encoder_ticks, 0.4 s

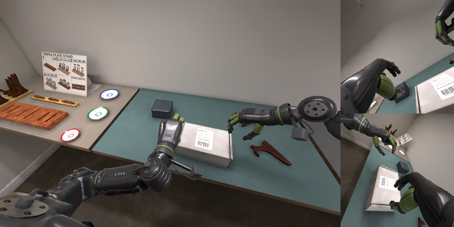R joints 79 48 -75 97 106 -57 -30, 503 -113 198, 4 16 -99, 30 94 16, 40, tips 15 19 124, 24 74 126, 6 74 126, -10 40 66, -22 39 59. L joints 24 31 -57 138 -40 -83 64, 457 110 196, 76 3 -64, -64 -6 -76, 40, tips 15 -19 124, 24 -75 126, 6 -74 125, -10 -40 66, -21 -39 60. Torso joints 464. Base. Camera 103 26 591, 71 24 -66, 32 -95 0
2950,2599,1200,3148,3251,1402,1703,40,15,19,124,24,74,126,6,74,126,-10,40,66,-22,39,59,2322,2404,1403,3612,1589,1103,2771,40,15,-19,124,24,-75,126,6,-74,125,-10,-40,66,-21,-39,60,464,0,0,2048

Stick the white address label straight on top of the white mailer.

done
